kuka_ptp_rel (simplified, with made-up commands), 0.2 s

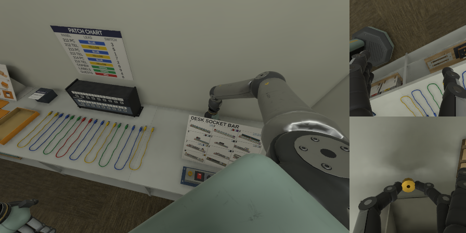R joints 74 54 -122 61 -47 10 -122, 493 -537 54, -2 -2 -100, -69 -73 3, 19, tips 0 -18 144, 23 91 138, 0 18 146, -23 89 139. L joints 100 71 -124 117 -66 -8 -32, 401 381 211, -1 -1 -100, 96 26 -1, 126, tips 0 76 145, 23 -74 147, 0 -74 147, -23 -74 147. Torso joints 918. Base. Head -30 50. Camera 122 -39 840, 56 -32 -77, -50 -87 0

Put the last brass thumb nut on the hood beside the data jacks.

R: PTP_REL {A1 6.51, A2 3.98, A3 -0.02, A4 7.88, A5 -5.03, A6 -2.83, A7 -1.83}
R: GRIP(4.2)
R: SET_ring({ring_x 0.0, ring_y -1.4, ring_z 0.9})
